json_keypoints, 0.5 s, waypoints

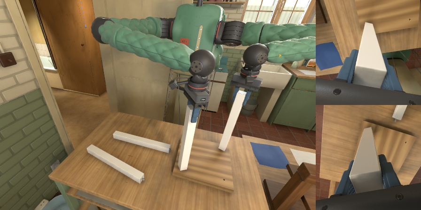R 739 180 349, 0 0 -100, -80 -60 0, 36. L 515 352 349, 0 0 -100, -26 -97 0, 36. Camera 1242 252 700, -78 -34 -53, -41 91 3
{"right": {"points": [738.4, 180.1, 468.7, 761.3, 196.6, 348.8, 716.5, 163.2, 348.7]}, "left": {"points": [514.9, 351.7, 469.4, 508.2, 324.9, 349.3, 522.6, 378.8, 349.4]}}

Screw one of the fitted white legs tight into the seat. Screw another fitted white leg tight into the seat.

{"right": {"points": [739.1, 179.7, 469.0, 767.3, 208.0, 349.0, 711.4, 151.0, 349.0]}, "left": {"points": [515.1, 351.9, 469.8, 511.3, 314.3, 349.8, 519.5, 389.7, 349.8]}}
